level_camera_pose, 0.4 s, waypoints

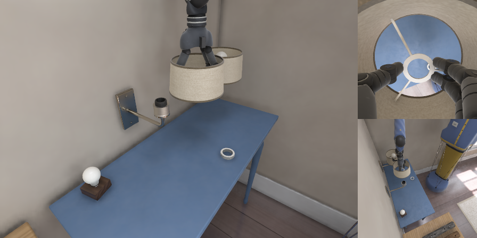R 52 260 662, 0 100 0, 92 0 38, 52, tips 0 -37 177, 15 37 178, -15 37 178. Base. Camera 1323, -2 54 84, 100 3 0
R513565415500600500592500538052t500500500i500500500m500500500 B500500500

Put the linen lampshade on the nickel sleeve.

R500552403500600499591500541037t500509498i500492499m500493499
